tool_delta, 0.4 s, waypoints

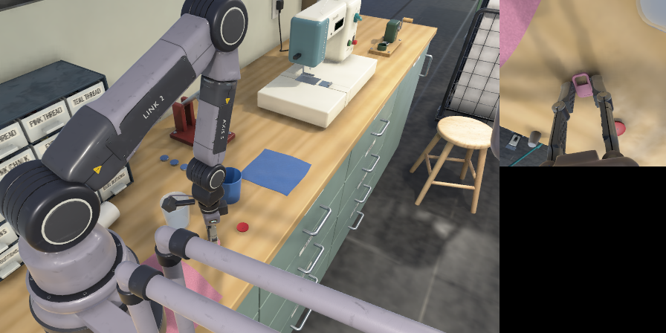R -89 667 553, -1 100 -1, -31 0 95, 20. Camera 684, 0 63 78, 100 0 0

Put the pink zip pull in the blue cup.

R498505471500500500496
